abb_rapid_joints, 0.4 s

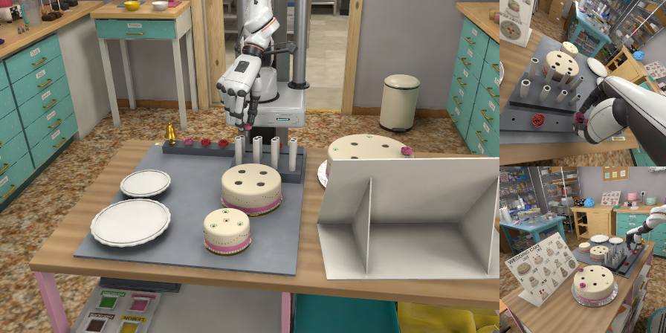R joints -9 -15 138 -49 37 55, 499 12 114, 0 0 -100, 90 -43 0, 13, tips 22 44 176, 22 92 178, 9 64 89, -14 60 80, -31 60 73. Torso joints 460. Base. Camera 1763 181 694, -86 -11 -50, -12 99 -2
MoveAbsJ [-8.9,-15.2,137.7,-49.3,36.8,54.7], vmax, fine, tool0;
g_MoveTo 12.5;
Set_thumb [21.8,43.9,176.5];
Set_index [22.0,91.6,177.8];
Set_middle [9.4,64.0,89.2];
Set_ring [-14.2,59.8,80.1];
Set_little [-31.1,59.7,72.5];
Set_torso [460.1];
Set_base [0.0,0.0,0.0];

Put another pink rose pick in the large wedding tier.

MoveAbsJ [-23.8,-12.9,131.0,-54.4,50.9,61.8], vmax, fine, tool0;
g_MoveTo 0.0;
Set_thumb [22.6,52.8,174.4];
Set_index [23.3,82.3,175.3];
Set_middle [9.4,64.1,89.1];
Set_ring [-14.2,61.6,79.1];
Set_little [-30.3,59.3,72.6];
Set_base [-0.1,0.0,0.0];
